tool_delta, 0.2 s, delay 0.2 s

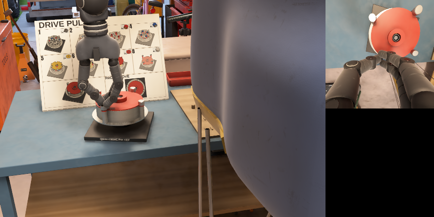R -170 413 971, 1 100 0, 100 -1 7, 0, tips 0 -7 175, 15 5 176, -15 11 179. Camera 534, -1 42 91, 100 2 0

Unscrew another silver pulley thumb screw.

R497496501500501402500t500511495i500495498m500488495
